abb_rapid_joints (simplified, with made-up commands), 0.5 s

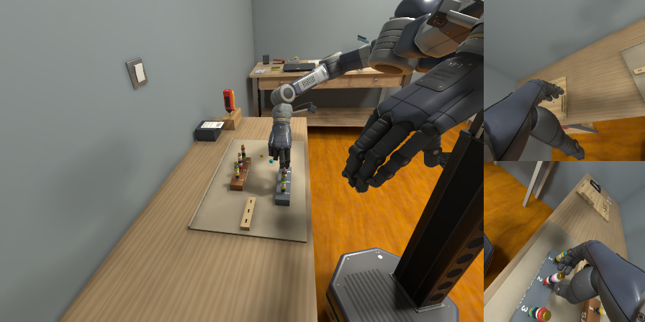R joints 69 68 -101 92 97 -56 -55, 446 -217 925, 0 0 -100, 34 94 0, 20, tips 15 29 125, 24 64 125, 7 64 125, -10 40 66, -21 39 59. L joints -49 96 61 116 -74 -98 -63, 442 229 1207, 0 0 -100, -100 0 0, 96, tips 15 12 123, 21 -106 124, 4 -106 125, -13 -107 122, -28 -104 102. Torso joints 662. Base. Camera 669 457 1402, -9 -83 -55, -98 15 -8
T_ROB_R: MoveAbsJ [68.7,68.3,-100.8,91.8,97.4,-55.7,-54.9], v10, fine, tool0;
T_ROB_R: g_MoveTo 20.5;
T_ROB_R: Set_thumb [14.7,28.9,124.5];
T_ROB_R: Set_index [24.0,64.4,125.4];
T_ROB_R: Set_middle [6.7,64.3,124.9];
T_ROB_R: Set_ring [-9.8,40.4,66.2];
T_ROB_R: Set_little [-21.1,39.1,59.3];
T_ROB_L: MoveAbsJ [-48.9,96.3,60.8,116.4,-74.3,-98.4,-63.3], v10, fine, tool0;
T_ROB_L: g_MoveTo 96.0;
T_ROB_L: Set_thumb [15.1,12.0,123.1];
T_ROB_L: Set_index [21.1,-105.7,124.2];
T_ROB_L: Set_middle [4.0,-106.2,125.3];
T_ROB_L: Set_ring [-12.5,-106.9,121.5];
T_ROB_L: Set_little [-28.1,-104.4,102.2];
Set_torso [661.7];
Set_base [0.0,0.0,0.0];

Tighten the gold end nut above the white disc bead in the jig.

T_ROB_R: MoveAbsJ [44.9,71.9,-95.3,65.9,110.6,-90.1,-110.8], v300, fine, tool0;
T_ROB_R: g_MoveTo 20.6;
T_ROB_R: Set_thumb [14.7,29.0,123.7];
T_ROB_R: Set_index [24.0,64.2,125.3];
T_ROB_R: Set_middle [6.7,64.4,124.9];
T_ROB_R: Set_ring [-9.9,40.5,65.7];
T_ROB_R: Set_little [-21.6,39.1,58.6];
T_ROB_L: MoveAbsJ [-48.9,96.4,60.7,116.5,-74.4,-98.5,-63.4], v10, fine, tool0;
